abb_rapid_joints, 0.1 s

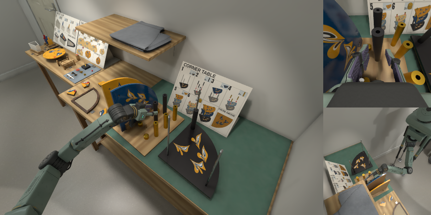R joints -43 63 61 99 -42 -68 -23, 938 -52 900, 78 -25 -57, -30 -95 0, 44. Torso joints 608. Base. Camera 353 -385 1604, 64 30 -71, 42 -91 0
MoveAbsJ [-43.2,62.6,61.5,99.4,-42.3,-68.1,-22.9], vmax, fine, tool0;
g_MoveTo 44.1;
Set_torso [607.8];
Set_base [0.0,0.0,0.0];

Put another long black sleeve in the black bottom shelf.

MoveAbsJ [-39.9,62.3,61.8,93.4,-40.5,-63.7,-21.4], vmax, fine, tool0;
Set_base [0.1,0.2,0.0];
